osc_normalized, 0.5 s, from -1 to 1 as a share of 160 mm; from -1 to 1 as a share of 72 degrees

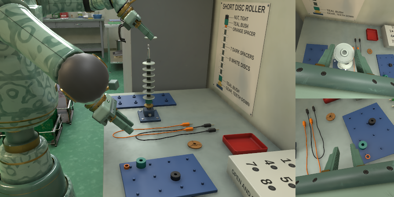R 365 -237 117, 70 -17 -69, -24 -97 0, 28. L 533 67 356, 69 -21 -69, -29 -96 1, 50. Base. Camera 211 -945 501, 27 89 -37, 96 -29 0

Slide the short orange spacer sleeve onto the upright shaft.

[-0.161, -0.325, -0.288, -0.003, -0.001, -0.051, 0.49, -0.092, -0.115, -0.041, 0.001, 0.000, -0.020, 0.14, 0.000, 0.000, 0.000]
